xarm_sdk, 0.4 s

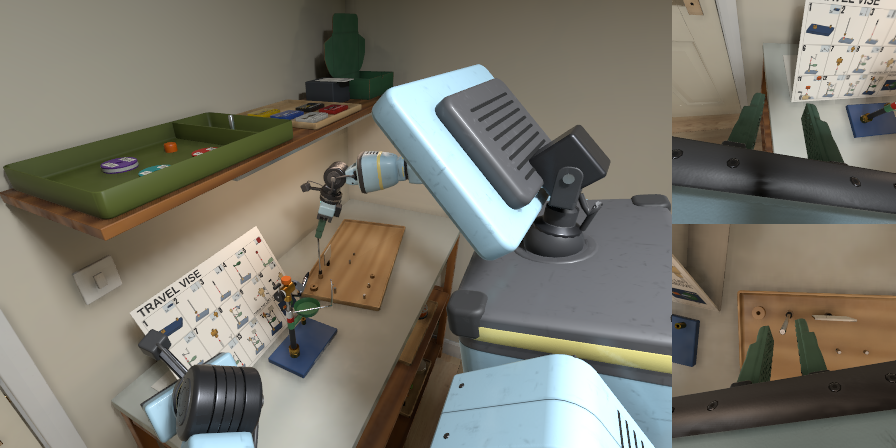R 661 -349 194, 28 14 -95, 44 -90 0, 24. L 478 323 318, 76 -20 -62, -26 -97 0, 40. Base. Camera 86 508 782, 45 -75 -48, -87 -49 -4
right.set_servo_cartesian([660.8, -348.9, 194.0, 179.9, -18.2, 26.2])
right.set_gripper_position(188)
left.set_servo_cartesian([477.6, 323.3, 318.2, -179.9, -52.0, -15.0])
left.set_gripper_position(309)
base.move(0.0, 0.0, 0.0)

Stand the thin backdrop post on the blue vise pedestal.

right.set_servo_cartesian([663.4, -347.0, 183.6, 179.8, -18.3, 26.2])
left.set_servo_cartesian([477.7, 323.5, 318.0, -179.9, -52.0, -15.0])
base.move(-0.1, -0.1, 0.0)
